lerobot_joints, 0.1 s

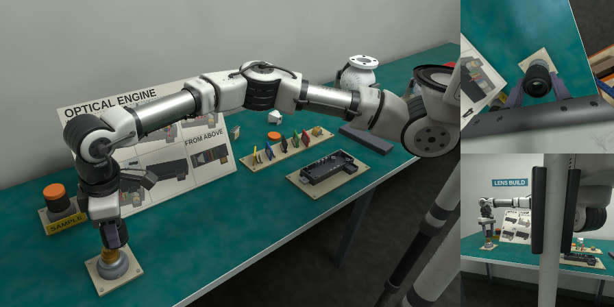R joints -16 96 -94 62 -83 89 -154, 682 478 122, -1 0 -100, -79 62 1, 49. Torso joints 610. Base. Camera 259 722 657, 43 -67 -60, -82 -57 5
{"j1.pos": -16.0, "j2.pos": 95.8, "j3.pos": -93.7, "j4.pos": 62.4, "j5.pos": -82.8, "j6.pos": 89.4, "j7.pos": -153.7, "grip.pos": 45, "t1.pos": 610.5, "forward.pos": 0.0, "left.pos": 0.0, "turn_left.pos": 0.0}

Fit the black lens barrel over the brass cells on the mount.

{"j1.pos": -19.2, "j2.pos": 94.7, "j3.pos": -94.3, "j4.pos": 56.6, "j5.pos": -83.8, "j6.pos": 88.9, "j7.pos": -163.7, "grip.pos": 40, "t1.pos": 610.5, "forward.pos": 0.0, "left.pos": 0.0, "turn_left.pos": 0.0}
